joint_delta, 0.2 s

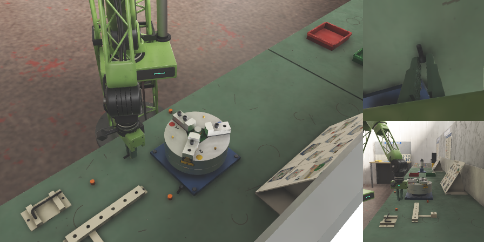R joints 3 31 117 0 32 63, 738 -34 14, 0 0 -100, -91 -40 0, 12. Torso joints 567. Base. Camera 1393 -28 838, -68 16 -72, 20 98 2

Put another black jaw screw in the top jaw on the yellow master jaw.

R500492495500514500488 B500500500
